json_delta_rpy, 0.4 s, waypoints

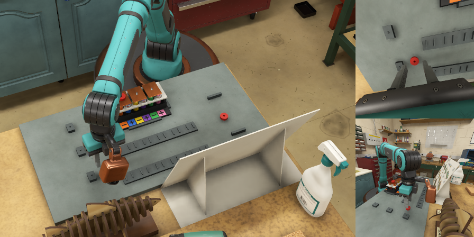R 815 -372 70, 0 0 -100, -22 98 0, 40. Base. Camera 1774 -478 1411, -61 20 -77, 26 96 5

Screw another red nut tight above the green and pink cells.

{"arm": {"position": {"x": 0.1, "y": 0.2, "z": -35.1}, "rotation": {"roll": 0.0, "pitch": 0.0, "yaw": -0.1}}, "base": {"forward": -0.1, "left": 0.0, "turn_left": 0.0}}
